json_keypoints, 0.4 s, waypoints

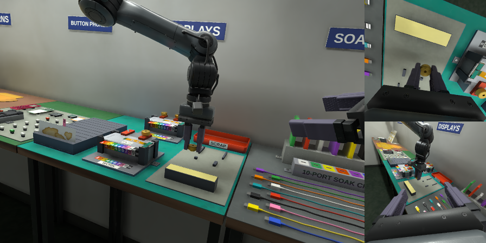R 173 -89 250, 68 68 -26, 72 -58 38, 94. L 361 160 77, 0 0 -100, -2 100 0, 26. Base. Camera -270 28 316, 93 26 -25, 29 -95 10
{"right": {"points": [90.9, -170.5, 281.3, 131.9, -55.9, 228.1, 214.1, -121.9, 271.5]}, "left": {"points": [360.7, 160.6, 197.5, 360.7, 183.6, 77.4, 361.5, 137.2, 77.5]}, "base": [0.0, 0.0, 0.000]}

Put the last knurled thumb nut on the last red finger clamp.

{"right": {"points": [90.9, -170.3, 281.2, 132.1, -55.8, 228.0, 214.2, -121.8, 271.4]}, "left": {"points": [393.1, 318.8, 231.0, 391.0, 329.3, 111.1, 394.0, 309.2, 111.0]}}
